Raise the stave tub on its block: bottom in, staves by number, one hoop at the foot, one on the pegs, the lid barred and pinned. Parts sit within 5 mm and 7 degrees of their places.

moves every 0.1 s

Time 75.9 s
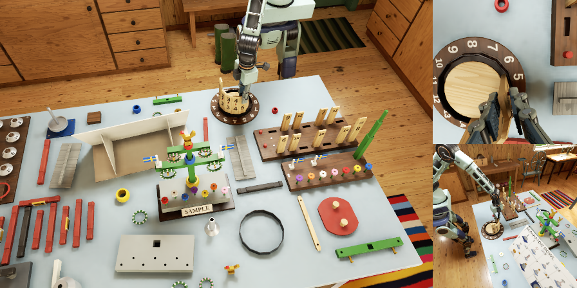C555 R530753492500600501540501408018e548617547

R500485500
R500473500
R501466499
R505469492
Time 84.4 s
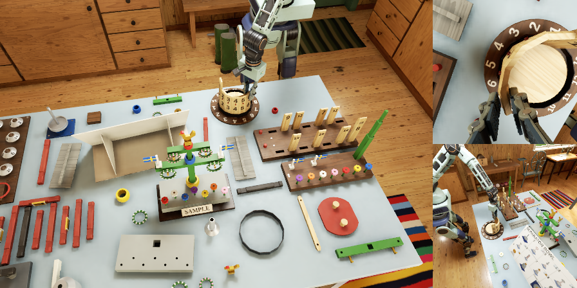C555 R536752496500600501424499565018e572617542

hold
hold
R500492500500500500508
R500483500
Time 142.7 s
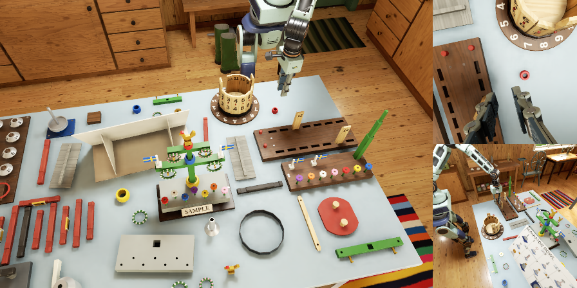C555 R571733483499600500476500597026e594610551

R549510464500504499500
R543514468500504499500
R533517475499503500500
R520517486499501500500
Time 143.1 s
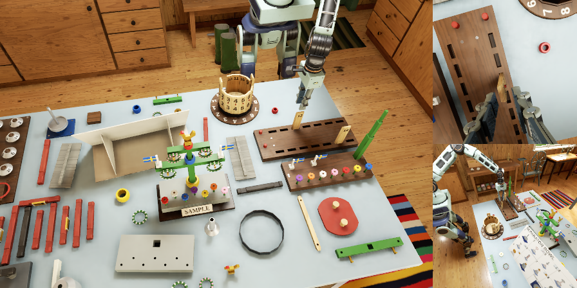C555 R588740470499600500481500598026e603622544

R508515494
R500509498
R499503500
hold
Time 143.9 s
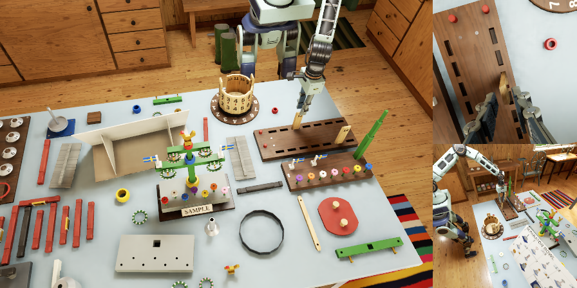C555 R589746470500600500481500598026e604626541

R499521500
R499519500
R500513500
R500507500
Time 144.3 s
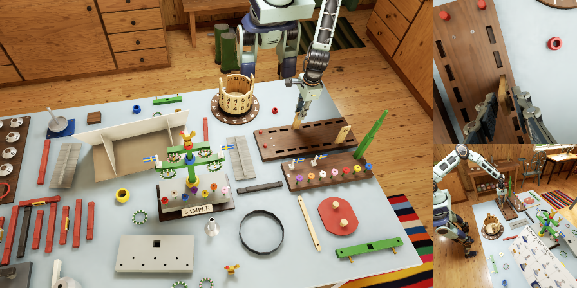C555 R589753470500600501481499598026e604631538

hold
hold
R500500500500500499474
hold
R500500500
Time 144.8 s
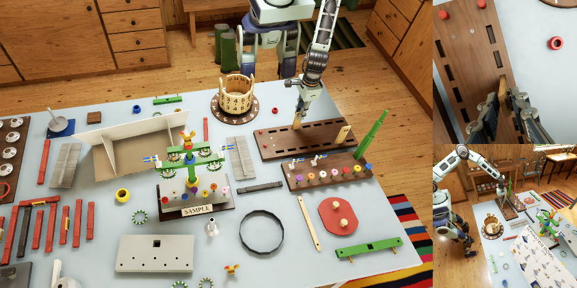C555 R589754470500600501481499598016e603631538

hold
hold
hold
hold
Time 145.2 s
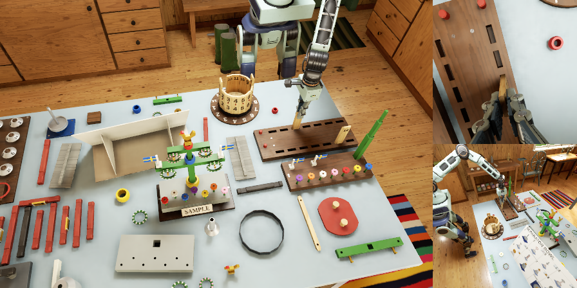C555 R589754470501600501481500598008e603631538

hold
R500492500
R500483500
R500467500
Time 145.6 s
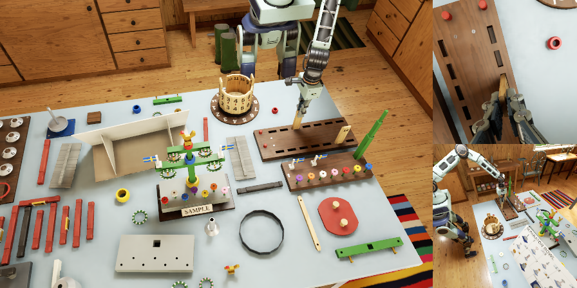C555 R589750469501600500481500598008e603629539

R500454500500500501500
R500444500e503475518
R500440501e501476518
R497438501501499500500
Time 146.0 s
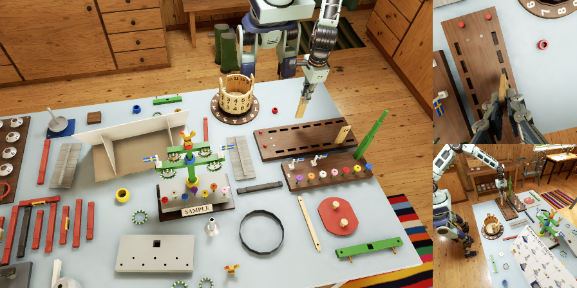C555 R589727470500600500481500598008e603618547

R493440503
R482451510501497500500
R471462518500494500500
R458479526500491500500
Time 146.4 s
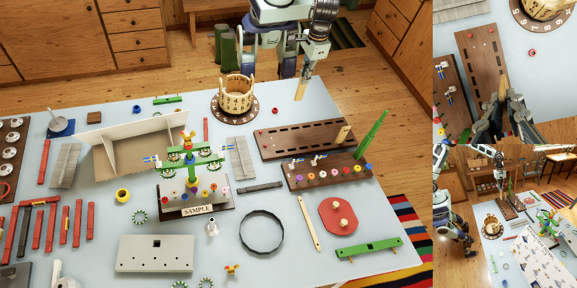C555 R582705474500600500476500597008e598607556

R450492531501490500500
R447499533501489500500
R447500533501489501500
R448500533501489501500
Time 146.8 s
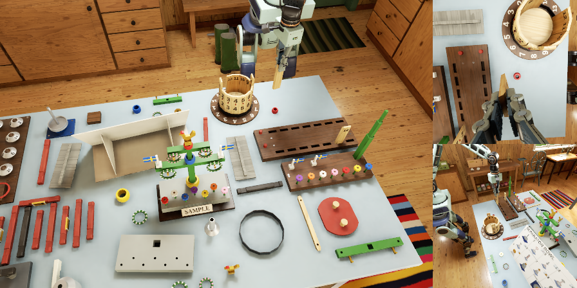C555 R559703488501600500461500592008e588598563

R447500533501489500500
R448500533500489500500
R448500533500489501500
R448500534501489501500
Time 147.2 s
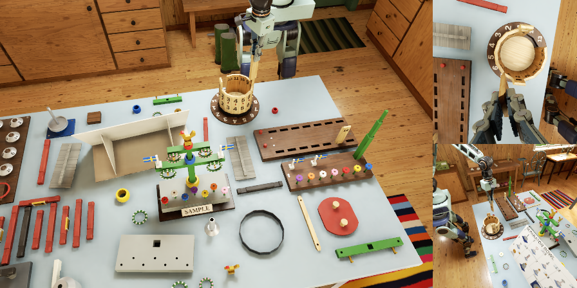C555 R536703502501600500446500584008e578594569

R448500533501489501500
R447502533500489500500
R449506531500489500500
R460520525501490500500
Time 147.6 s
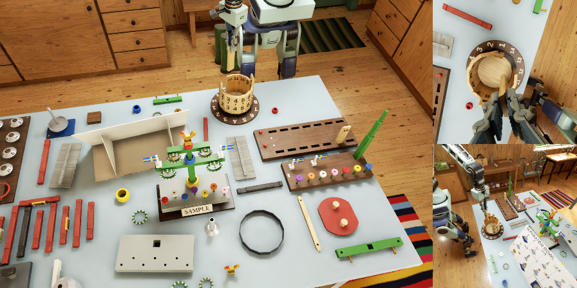C555 R514704517501600500433501574008e568593571

R472535517501492501500
R486549507500494501500e488516476
R497557500500496501500
R503557497500497501500
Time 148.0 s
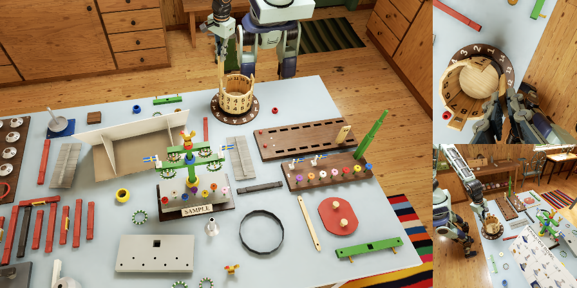C555 R506724521501600501426500567008e561600562

R505551496499498500500
R503537498499499500500
R502522499499499500500
R501509499
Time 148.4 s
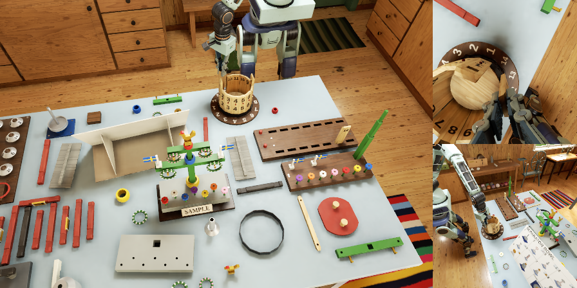C555 R507741520500600500424500565008e557607554

hold
hold
hold
R502503499
R505506498501500500500
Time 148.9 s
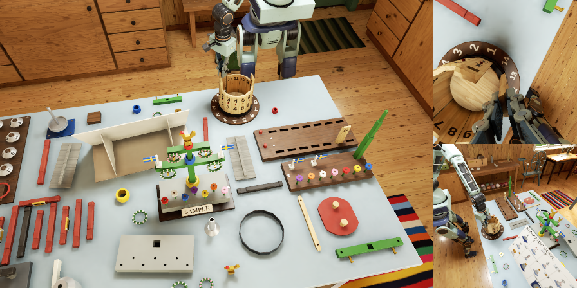C555 R507742520501600500424500565008e556607554

R506508498
R505509498
R503510499
R501510500
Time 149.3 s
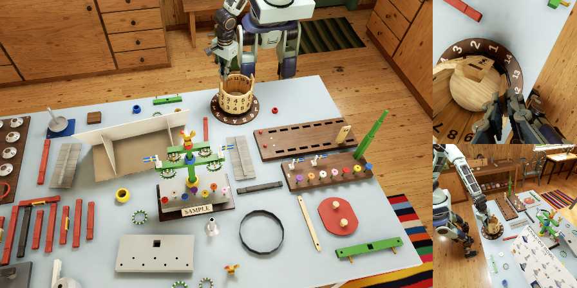C555 R509746519500600501424500565008e556609551

R500512500
R500513499
R500512500
R500510500
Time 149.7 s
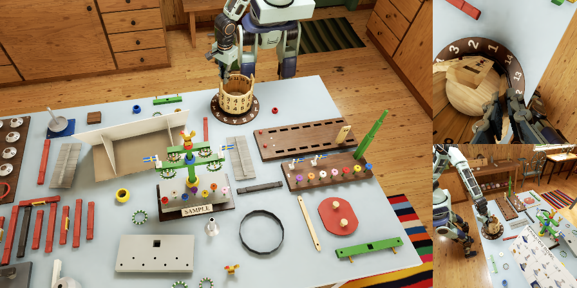C555 R510751519500600501424500565008e555612549

R500505500
R500502500500500500510
R500502500500500500509
hold
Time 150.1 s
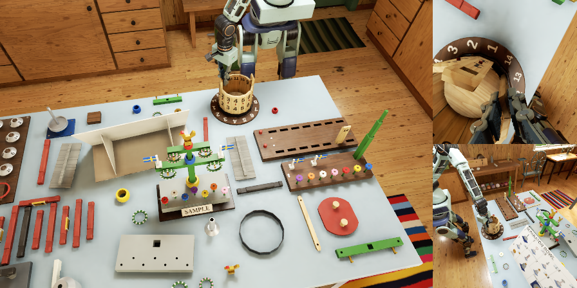C555 R509753519500600501424500565017e554613549

hold
hold
hold
R500493500500500500508
R500484500
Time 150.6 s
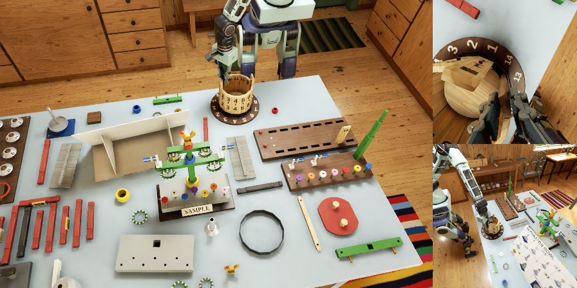C555 R509752519500600501424500565018e554612549

R500470500
R500458500
R503452498501501500500
R508453496501502500500
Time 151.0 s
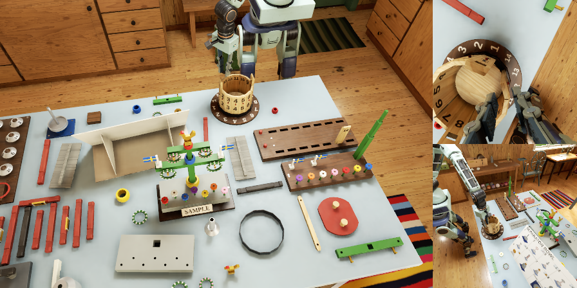C555 R510735519500600501424500566026e560604556

R520465489501503500500
R532482482500505500500
R543497474500507500500
R550505472501508499500
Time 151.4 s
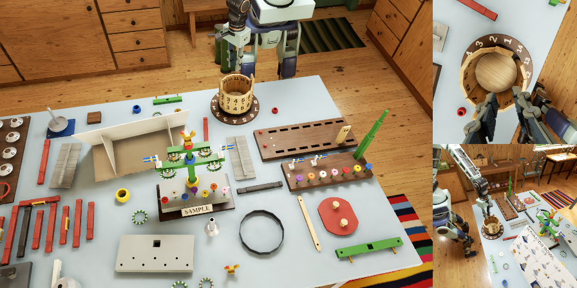C555 R523725512500600501429500571026e570600560

R553509471500508499500
R552509471500508500500e529509489
R552508471500507500500e530511489
R552508471500507500500e528511490
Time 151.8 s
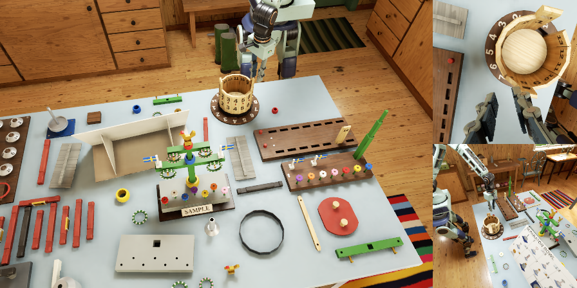C555 R546729499500600502438499579026e582604555

R551508472499508499500e526512490
R552508471499508499500
R552509471499508500500
R552509471500508500500
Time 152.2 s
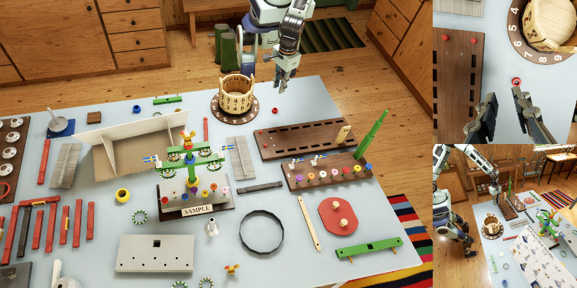C555 R569733486500600501448499586026e595610551

R552508471500508499500
R551508471499508499500
R551508471499508500500
R552508471499508500500
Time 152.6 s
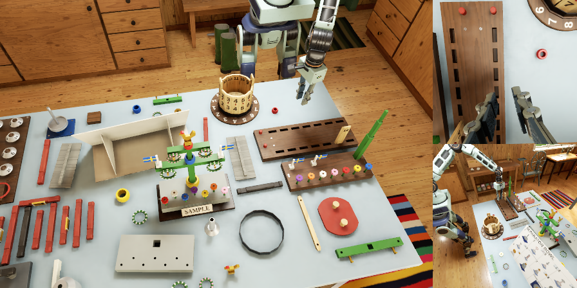C555 R591736474501600502459499591026e605620546

R552508472499508499500
R550508472499508499500
R550508471499508500500
R550508471499508500500
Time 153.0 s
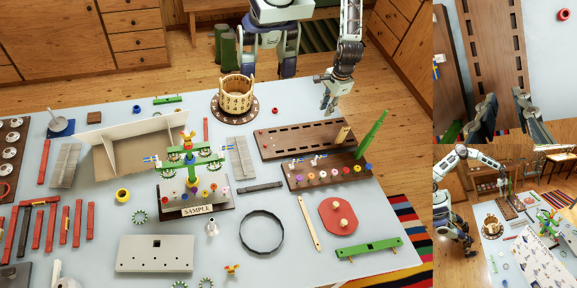C555 R614740461500600501471499596026e614635541

R547508473499507499500
R541507477499506499500
R528505484499504500500
R517503490499503500500
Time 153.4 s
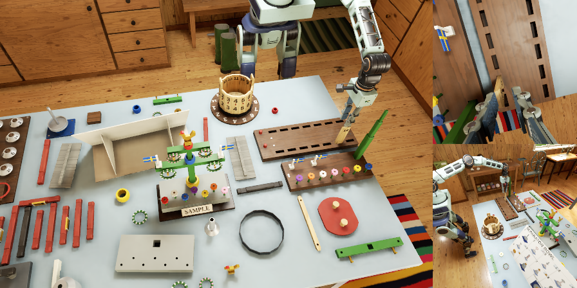C555 R632743452500600501479499598026e616652535

R506501494
hold
hold
hold
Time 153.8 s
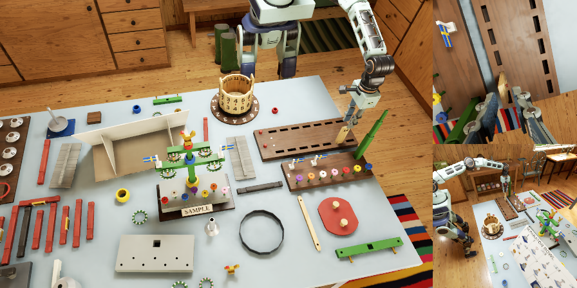C555 R633743450500600501481499598026e615655534

R501504499
R501510499
R500518498
R500521498499500500500
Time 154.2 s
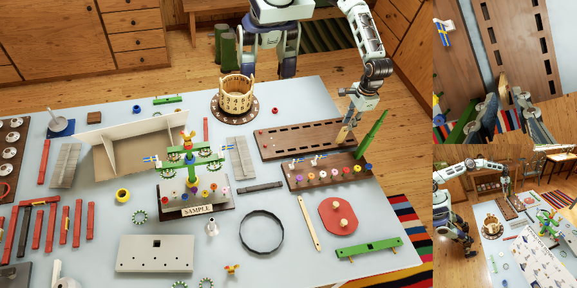C555 R633747450500600501481499598026e615658533

R500518499
R500512500
R500506500
hold
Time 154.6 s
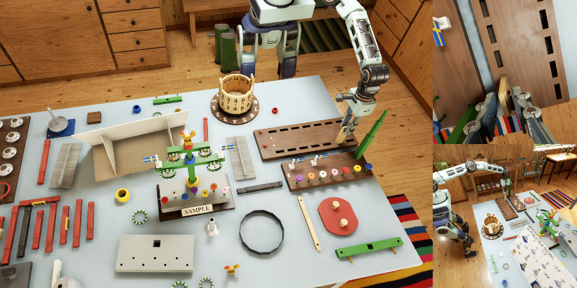C555 R633753450500600500481500598026e615661533

hold
R500500500500500500474
hold
hold
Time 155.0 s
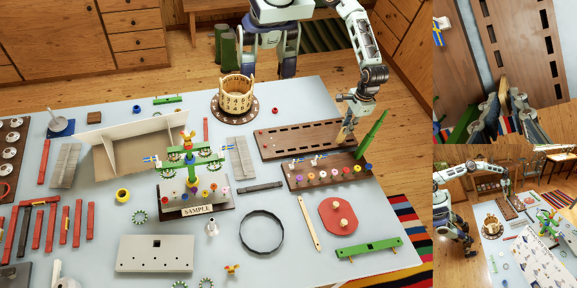C555 R633753450500600500481500598012e615661533

hold
hold
hold
hold
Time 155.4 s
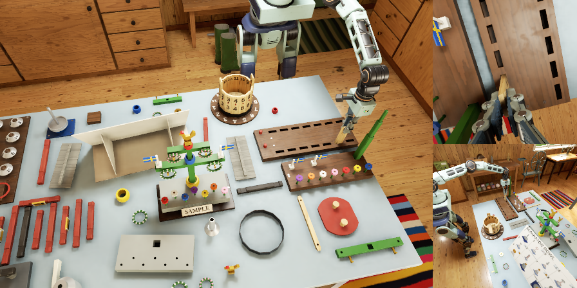C555 R633753450500600500481500598008e615661533

hold
R500493500
R500483500
R501468500
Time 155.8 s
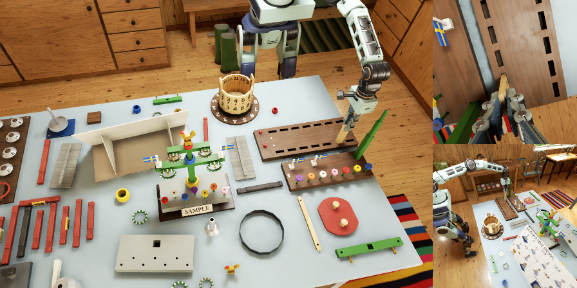C555 R633748450500600500481500598008e615659533

R500455500
R500446501
R499441501
R499439500
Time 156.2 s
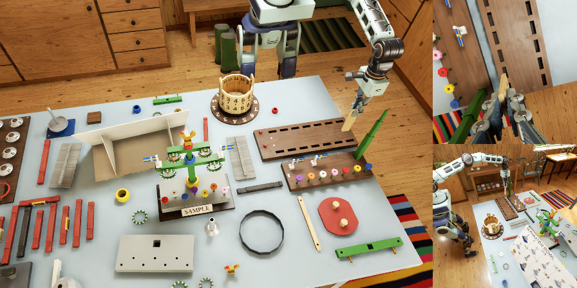C555 R633724450500600499481501598008e614648535

R499441500
R496450502500499501500
R491462505500498501500
R480478510501496500500e502472514
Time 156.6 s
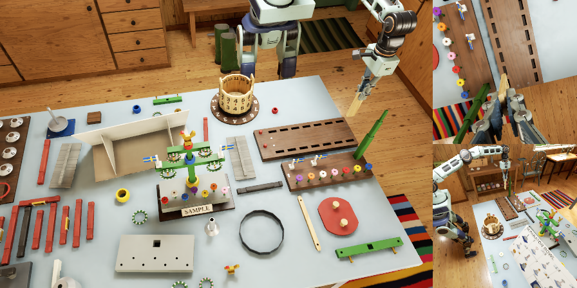C555 R631704451500600499478501598008e610641536

R470491515501493500500e504462520
R460497519500491500500e500457524
R452499523500489501500
R446500526501488501500
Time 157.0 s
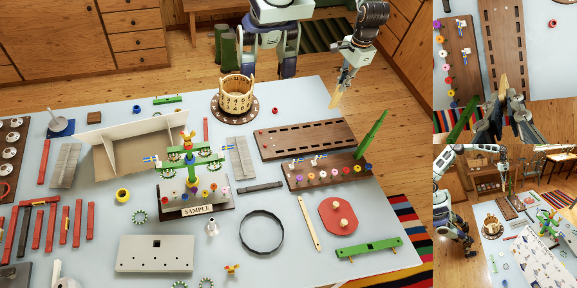C555 R612703460500600499464501593008e610623546

R445501527501488501500
R445501527501488501500
R445500527501488501500
R444499526501488501500
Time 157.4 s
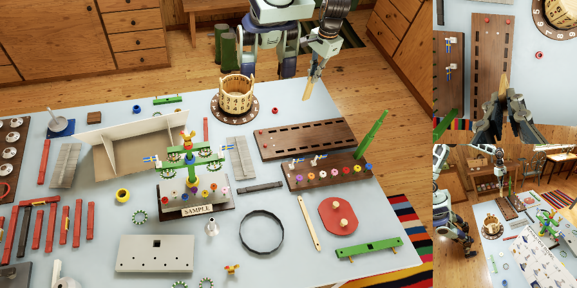C555 R588703472500600499448501585008e602609554

R444500527501487500500
R445500527500487500500
R445500527500488501500
R446500526501488501500
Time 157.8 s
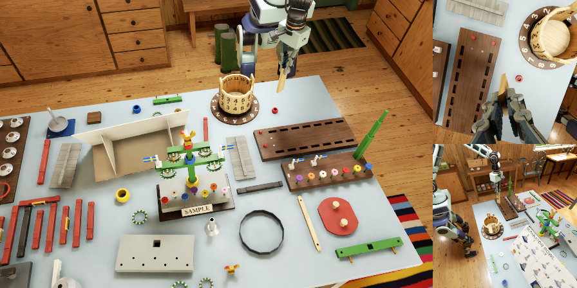C555 R563703483500600499433501574008e591601561

R445500526501488501500e480491507
R444500526501488501500
R446499526500488500500
R446499526500488500500
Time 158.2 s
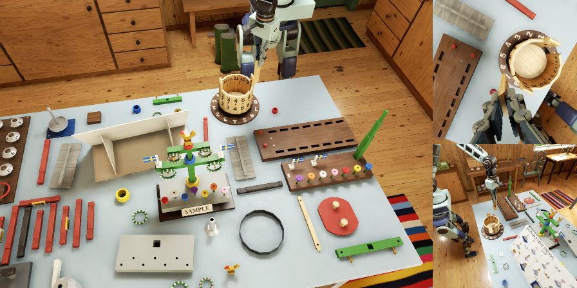C555 R539703495501600499420501560008e581597564

R445500526501488501500
R444500527501488501500
R446500526500488501500
R446501526500488500500
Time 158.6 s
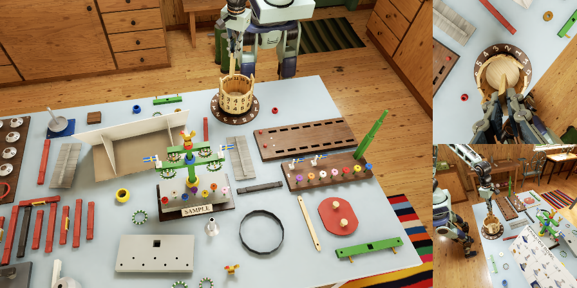C555 R515703506500600499410500545008e570596566

R448503525500488500500
R458513520500489501500
R473527513500492501500
R489542506500494501500
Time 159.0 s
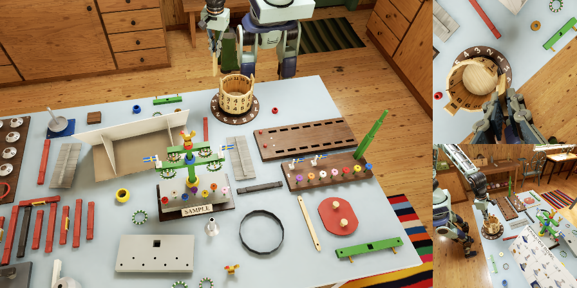C555 R499712514501600499405501531008e559598564

R499554501500496500500
R504556498500497500500e492521477
R505552498500497500500
R505541498
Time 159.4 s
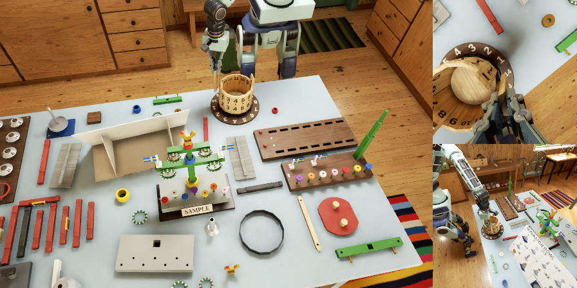C555 R501735514501600500404501526008e555607554

R502526499499499500500
R502513500
R501505500
hold
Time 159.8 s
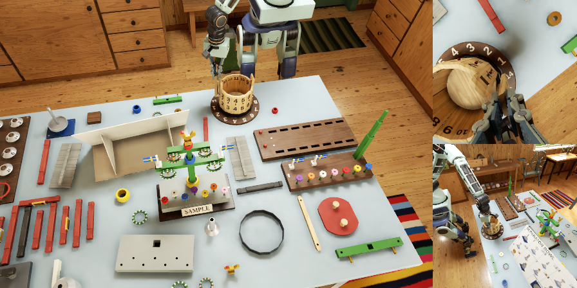C555 R501740513501600499403501526008e553610552

hold
hold
R504500499
R508502498
R510504497501500500500
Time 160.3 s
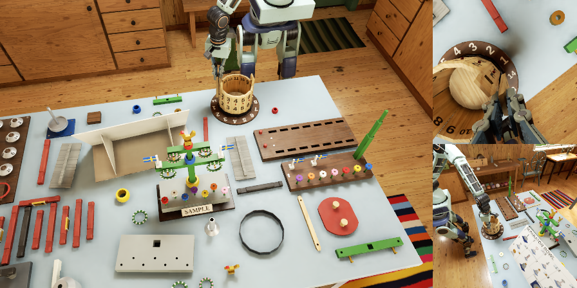C555 R503741513501600499403501526008e554610551

R509506497
R506508498
R503509500
R501510500
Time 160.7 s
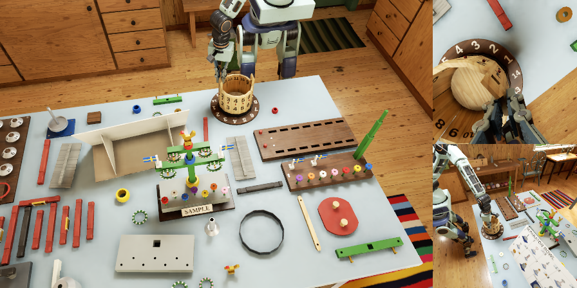C555 R506744512501600500403501526008e554612550

R500511500
R500513500
R501514500
R500514500
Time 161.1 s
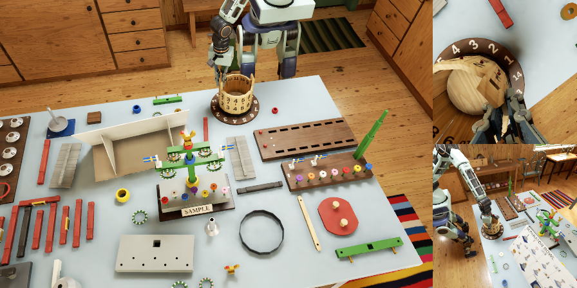C555 R506750512501600500403501526008e553615548

R500511500
R500506500
R500503500500500500510
R500503500500500500509
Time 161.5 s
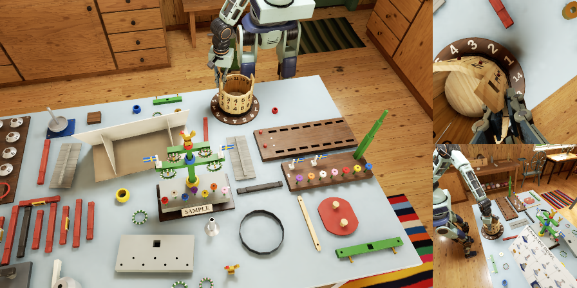C555 R506752512501600500403501526012e552616547

hold
R500500500
hold
hold
R500492500
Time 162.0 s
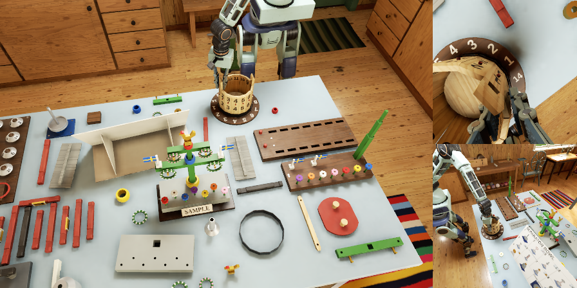C555 R506753512501600500403501526018e552616546

R500482500
R500468500
R502456501500499500500
R511451504500492500500
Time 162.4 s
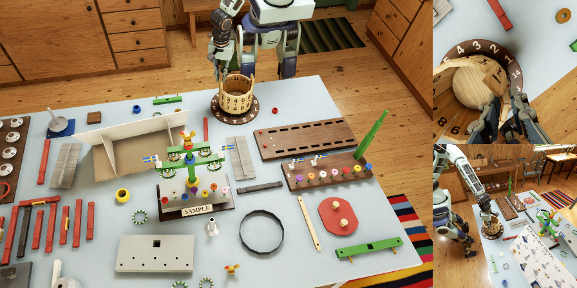C555 R506739512501600500403501525018e556609552

R520455508501485500506
R531471510501478500500e521476525
R539488512501472500500e519481522
R543500513501469500500e514485519
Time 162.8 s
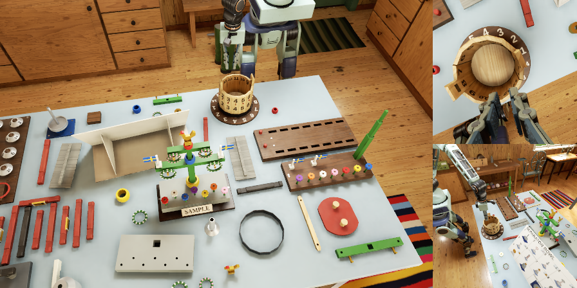C555 R519726517500600500400500494018e564598564

R543504511501468500500e512488516
R542506509501469500500
R543507506500470500500
R544507504500470499500
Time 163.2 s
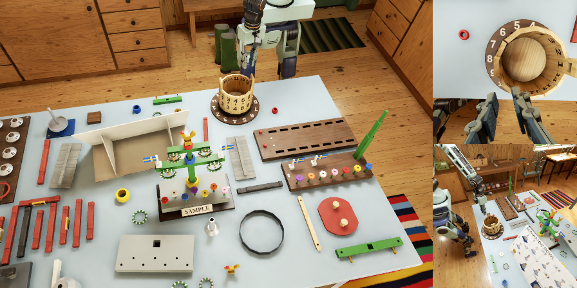C555 R537728521499600500414500449024e569593570

R544506502501469499500
R544506499501469500500
R544506497500470500500
R544506496500470499500
